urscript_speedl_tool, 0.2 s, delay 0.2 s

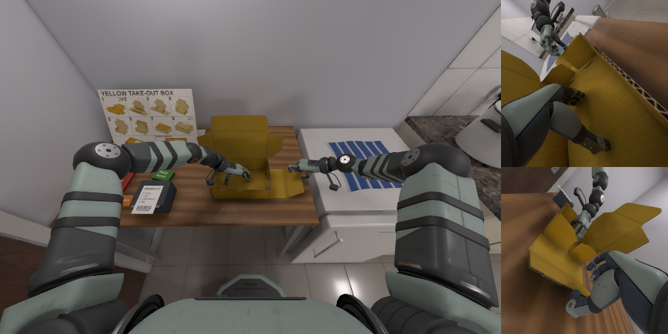R 194 589 420, -33 94 12, -88 -35 31, 29, tips 14 12 90, 13 70 92, 5 36 62, -9 34 56. L -60 621 411, 3 100 -1, -98 2 -18, 81, tips 12 9 102, 18 -89 104, 1 -94 105, -11 -90 102. Base. Head 0 52. Camera 634, 0 78 62, 100 0 0

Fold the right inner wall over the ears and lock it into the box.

speedl(in_tool([0.023, 0.082, -0.008, 0.10, 0.00, 0.00]), a=5) # right
rq_move(164) # right
set_thumb([-0.001, -0.012, 0.006]) # right
set_index([0.000, 0.000, 0.000]) # right
set_middle([0.000, 0.000, 0.000]) # right
set_ring([0.000, 0.000, 0.000]) # right
speedl(in_tool([-0.001, 0.001, 0.000, 0.00, 0.00, 0.00]), a=5) # left
rq_move(24) # left
set_thumb([0.005, 0.002, 0.001]) # left
set_index([0.000, 0.000, 0.000]) # left
set_middle([0.003, 0.007, -0.001]) # left
set_ring([0.000, 0.000, 0.000]) # left
set_base([0.000, 0.000, 0.00])
set_head([0.00, 0.00])
